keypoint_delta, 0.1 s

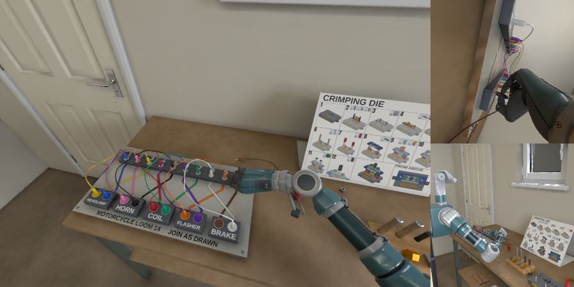R 76 525 387, -40 48 78, -90 -5 -43, 0, tips 18 36 107, 19 55 107, 7 45 63, -10 43 56, -22 42 51. Base. Camera 1431, 0 69 72, 100 0 0

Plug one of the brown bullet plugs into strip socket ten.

R498504499500501499500501499t505529478i506475478m500500500r500500501l500500500 B500500500
